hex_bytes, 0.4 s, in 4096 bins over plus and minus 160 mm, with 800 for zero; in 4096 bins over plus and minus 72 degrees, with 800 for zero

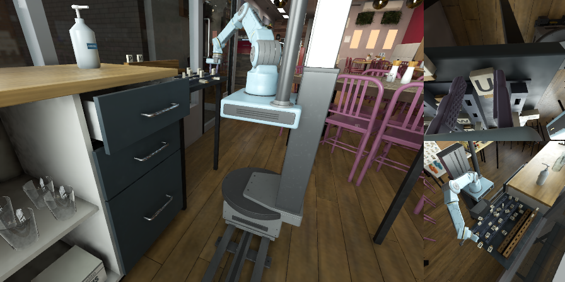R 35 153 1556, -6 99 -13, 97 3 -26, 37. Base. Camera 982, 1 42 91, 100 -3 0

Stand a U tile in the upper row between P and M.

8197EE87C7FF7FF7F97D1800800800
